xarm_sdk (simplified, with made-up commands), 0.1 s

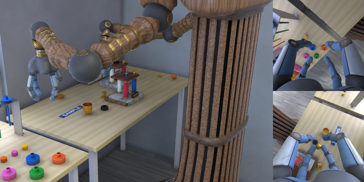R 581 82 219, -33 51 -79, 90 -9 -42, 40, tips 0 -32 178, 32 0 179, 0 28 180, -26 1 180. L 445 560 268, 0 0 -100, 0 -100 0, 69, tips 0 45 179, 44 0 179, 0 -44 179, -44 0 179. Base. Camera -778 1442 874, 58 -72 -37, -77 -63 2
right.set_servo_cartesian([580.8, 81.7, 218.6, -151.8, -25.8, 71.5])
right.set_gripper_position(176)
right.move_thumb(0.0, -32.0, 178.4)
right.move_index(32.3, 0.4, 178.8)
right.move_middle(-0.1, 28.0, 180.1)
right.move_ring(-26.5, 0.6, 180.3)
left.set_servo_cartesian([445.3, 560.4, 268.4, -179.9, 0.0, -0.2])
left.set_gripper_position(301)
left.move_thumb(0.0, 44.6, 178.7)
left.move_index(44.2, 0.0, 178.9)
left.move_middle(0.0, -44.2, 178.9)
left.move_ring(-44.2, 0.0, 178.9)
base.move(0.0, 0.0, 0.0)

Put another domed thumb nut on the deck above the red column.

right.set_servo_cartesian([545.3, 44.1, 222.8, -151.0, -25.7, 77.6])
right.set_gripper_position(110)
right.move_thumb(0.0, -32.1, 178.5)
right.move_index(32.7, 0.5, 178.9)
right.move_middle(-6.0, 20.9, 176.8)
right.move_ring(-19.2, 6.3, 176.9)
left.set_servo_cartesian([445.6, 560.5, 267.9, -179.8, -0.1, -0.2])
left.set_gripper_position(303)
left.move_thumb(0.0, 45.1, 179.1)
left.move_index(45.2, 0.0, 179.2)
left.move_middle(0.0, -45.3, 179.2)
left.move_ring(-44.3, 0.0, 179.2)
